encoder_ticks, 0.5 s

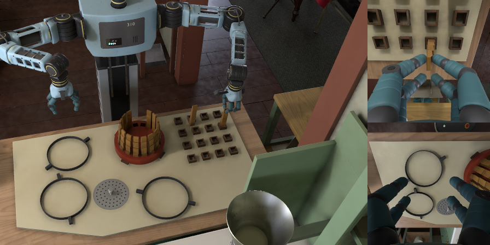R joints 101 74 -86 121 -80 101 138, 393 -290 1140, 0 0 -100, 0 100 0, 65, tips 19 -40 131, 19 40 131, -19 40 131, -19 -40 131. L joints 94 79 -102 100 -91 81 -159, 444 418 1013, 0 0 -100, -100 0 0, 7, tips 19 13 131, 19 -10 131, -19 -11 131, -19 12 131. Torso joints 791. Base. Camera 1637 -260 2455, -61 24 -76, 28 96 7
3194,2893,1068,3425,1137,3192,3615,65,19,-40,131,19,40,131,-19,40,131,-19,-40,131,3114,2946,888,3184,1018,2975,236,7,19,13,131,19,-10,131,-19,-11,131,-19,12,131,791,0,0,2048

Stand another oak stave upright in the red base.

3189,2895,1065,3428,1131,3186,3615,64,19,-40,131,19,40,131,-19,40,131,-19,-40,131,3107,2942,879,3180,1014,2958,236,0,19,0,126,19,10,122,-19,8,122,-19,-7,122,795,0,0,2048
